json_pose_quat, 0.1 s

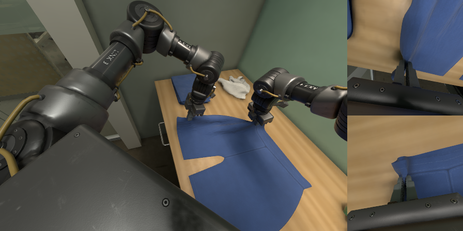R 668 -128 905, 25 -24 -94, -71 -71 -1, 7. L 493 176 934, -12 13 -98, -71 -71 -1, 6. Base. Head 32 52. Camera 115 40 1446, 53 32 -78, 52 -85 0
{"right": {"position": [0.668, -0.128, 0.905], "rotation": [0.064, 0.909, -0.377, 0.164], "gripper": 0.007}, "left": {"position": [0.493, 0.176, 0.934], "rotation": [0.036, -0.921, 0.380, 0.080], "gripper": 0.006}, "base": [0.000, 0.000, 0.000], "head": [0.550, 0.901]}

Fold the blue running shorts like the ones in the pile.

{"right": {"position": [0.661, -0.135, 0.919], "rotation": [0.064, 0.909, -0.377, 0.163]}, "left": {"position": [0.480, 0.164, 0.958], "rotation": [0.040, -0.921, 0.380, 0.078], "gripper": 0.007}}
